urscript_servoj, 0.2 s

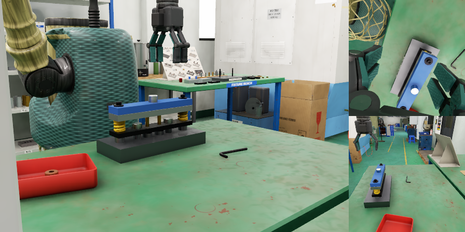R joints 153 22 58 118 -37 -70 149, 505 29 1085, 0 0 -100, 99 16 0, 90. Torso joints 475. Base. Camera 1379 -571 1125, -80 57 -19, 58 81 0
servoj([2.6652, 0.3910, 1.0190, 2.0530, -0.6517, -1.2255, 2.6055])
rq_move(49)
set_torso([0.475])
set_base([0.000, 0.000, 0.0000])

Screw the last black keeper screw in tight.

halt
